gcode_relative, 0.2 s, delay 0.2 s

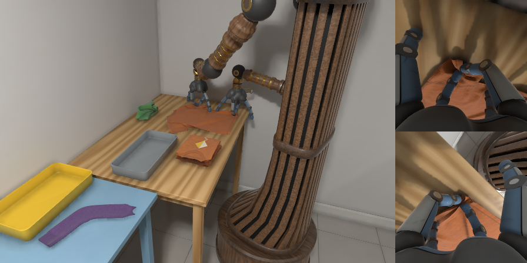R 399 -186 813, 1 0 -100, -26 97 0, 2, tips 0 -12 173, 115 0 177, 0 9 172, -120 0 175. L 672 -147 814, 0 0 -100, -21 -98 0, 1, tips 0 11 174, 117 0 176, 0 -9 173, -120 1 175. Base. Camera -482 1291 1580, 55 -69 -47, -77 -63 2

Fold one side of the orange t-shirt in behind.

T1 G91 G1 X-0.1 Y-0.3 Z0.5 A0.0 B0.0 C0.0 S0.0
T2 G91 G1 X0.0 Y0.4 Z1.5 A0.0 B0.0 C0.0 S0.0
